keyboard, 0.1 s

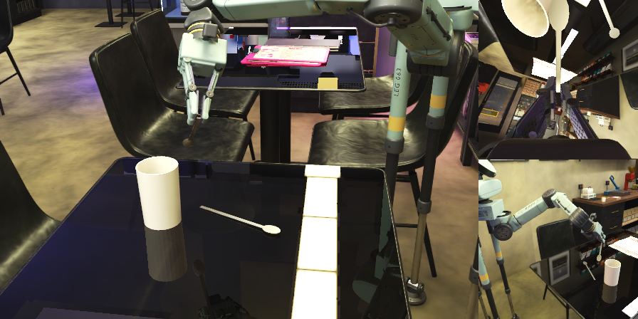R -82 324 894, -5 65 -75, 96 23 14, 7. Camera 556, -1 42 91, 100 3 0

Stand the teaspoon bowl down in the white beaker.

> a19 r6 s4 k4 e2 l3 x7
